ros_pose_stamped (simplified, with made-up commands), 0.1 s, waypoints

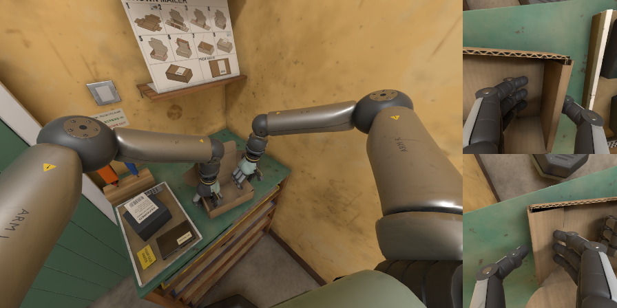R 561 -210 895, 3 16 -99, -22 96 15, 39, tips 0 -28 143, 23 30 146, 0 29 146, -23 29 146. L 519 -23 865, 0 14 -99, -22 97 14, 41, tips 0 30 145, 23 -28 146, 0 -28 147, -23 -28 146. Base. Head -16 41. Camera 135 -24 1467, 72 -21 -66, -28 -96 0
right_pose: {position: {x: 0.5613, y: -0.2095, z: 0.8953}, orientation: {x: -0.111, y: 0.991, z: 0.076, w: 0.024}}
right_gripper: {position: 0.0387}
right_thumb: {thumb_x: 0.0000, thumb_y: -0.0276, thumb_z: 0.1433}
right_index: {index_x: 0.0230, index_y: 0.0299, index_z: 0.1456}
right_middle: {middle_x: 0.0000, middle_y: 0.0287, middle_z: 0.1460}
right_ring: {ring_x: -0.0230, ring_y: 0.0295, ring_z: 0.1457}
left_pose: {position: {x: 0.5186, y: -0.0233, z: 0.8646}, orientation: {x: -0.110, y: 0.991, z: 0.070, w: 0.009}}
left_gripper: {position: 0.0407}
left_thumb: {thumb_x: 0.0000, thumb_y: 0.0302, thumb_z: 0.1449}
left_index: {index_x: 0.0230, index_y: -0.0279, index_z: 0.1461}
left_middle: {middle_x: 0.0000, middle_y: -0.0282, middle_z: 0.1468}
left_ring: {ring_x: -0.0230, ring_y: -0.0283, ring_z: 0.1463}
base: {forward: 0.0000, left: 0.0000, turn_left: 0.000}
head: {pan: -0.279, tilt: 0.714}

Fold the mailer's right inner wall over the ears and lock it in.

right_pose: {position: {x: 0.5623, y: -0.2141, z: 0.8807}, orientation: {x: -0.109, y: 0.993, z: 0.027, w: 0.030}}
right_gripper: {position: 0.0223}
right_thumb: {thumb_x: 0.0000, thumb_y: -0.0178, thumb_z: 0.1417}
right_index: {index_x: 0.0230, index_y: 0.0235, index_z: 0.1448}
right_middle: {middle_x: 0.0000, middle_y: 0.0219, middle_z: 0.1449}
right_ring: {ring_x: -0.0230, ring_y: 0.0228, ring_z: 0.1446}
left_pose: {position: {x: 0.5192, y: -0.0247, z: 0.8601}, orientation: {x: -0.110, y: 0.991, z: 0.070, w: 0.014}}
left_gripper: {position: 0.0425}
left_thumb: {thumb_x: 0.0000, thumb_y: 0.0306, thumb_z: 0.1447}
left_index: {index_x: 0.0230, index_y: -0.0403, index_z: 0.1481}
left_middle: {middle_x: 0.0000, middle_y: -0.0297, middle_z: 0.1475}
left_ring: {ring_x: -0.0230, ring_y: -0.0284, ring_z: 0.1468}
base: {forward: -0.0001, left: 0.0000, turn_left: 0.000}
